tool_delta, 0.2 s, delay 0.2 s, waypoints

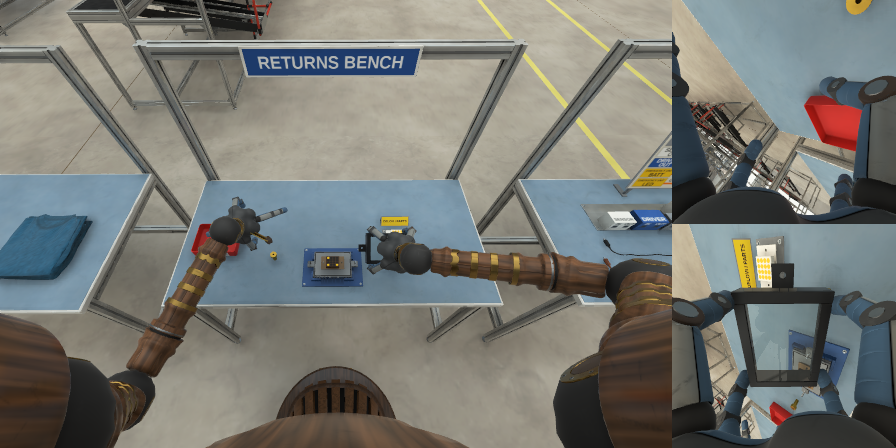R 185 859 477, -7 83 56, -71 35 -61, 153, tips 0 -90 180, 84 2 180, 4 83 180, -86 -3 179. L -335 853 592, -10 76 64, 30 64 -71, 117, tips 0 74 179, 146 0 158, 0 -63 179, -145 0 158. Base. Camera 1025, 0 83 56, 100 0 0

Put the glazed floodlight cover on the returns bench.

R612413501490527497484t500510501i487488500m487486500r518511500 L584564486478497511457t500474500i500500500m500519500r499500499 B500499500
